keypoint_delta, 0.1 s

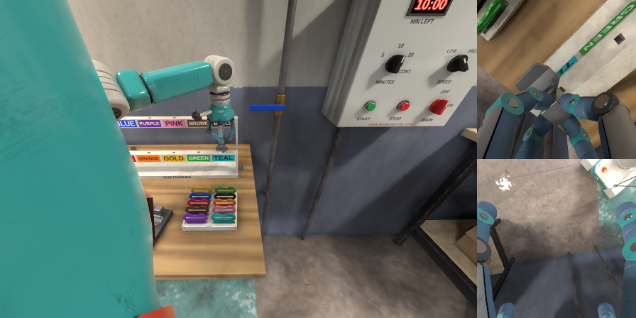R 503 -64 -1, 0 100 0, -58 0 82, 126, tips 0 -73 123, 72 0 123, 0 72 123, -72 0 123. L -56 293 536, -1 100 1, -100 -1 -1, 13, tips 0 13 122, 14 0 122, 0 -13 123, -14 0 122. Base. Head 55 35. Camera 455, 0 57 82, 100 0 0

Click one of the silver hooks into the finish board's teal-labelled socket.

R500500500t500500500m500500500 L501507509512501499487501499t500469473i458500457m500542454r541500459 B500500500
